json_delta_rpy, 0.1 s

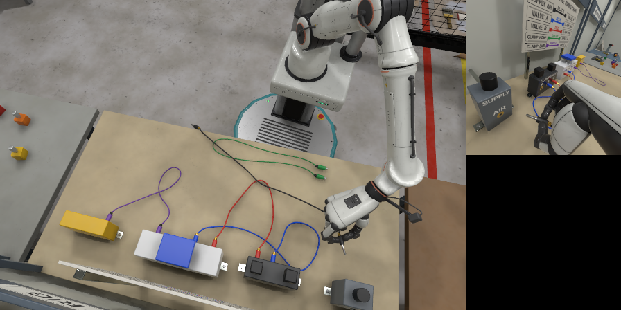R 685 278 902, 37 17 -92, 50 -87 4, 0, tips 24 51 154, 26 79 156, 9 64 89, -15 61 79, -32 59 72. Base. Camera 949 29 1875, -40 -16 -90, -35 94 -1

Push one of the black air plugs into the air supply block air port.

{"arm": {"position": {"x": 2.4, "y": 10.9, "z": -3.0}, "rotation": {"roll": 0.4, "pitch": -0.4, "yaw": -3.7}}}
